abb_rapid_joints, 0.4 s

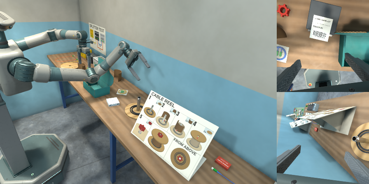R joints 70 10 25 74 104 93 -63, 638 -707 292, -12 -86 -50, -3 51 -86, 128. L joints 101 3 -84 83 -80 98 -99, 578 -94 181, 0 0 -100, 0 -100 0, 128. Torso joints 642. Base. Camera -222 -1321 755, 69 51 -51, 63 -77 8
T_ROB_R: MoveAbsJ [69.9,10.5,24.9,74.3,104.0,92.8,-62.8], vmax, fine, tool0;
T_ROB_R: g_MoveTo 128.0;
T_ROB_L: MoveAbsJ [100.8,3.3,-84.0,83.5,-80.1,97.7,-98.5], vmax, fine, tool0;
T_ROB_L: g_MoveTo 128.0;
Set_torso [642.5];
Set_base [0.0,0.0,0.0];

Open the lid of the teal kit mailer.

T_ROB_R: MoveAbsJ [65.1,11.7,7.0,69.9,110.7,90.1,-69.5], vmax, fine, tool0;
T_ROB_L: MoveAbsJ [100.9,3.2,-83.9,83.5,-80.1,97.8,-98.5], vmax, fine, tool0;
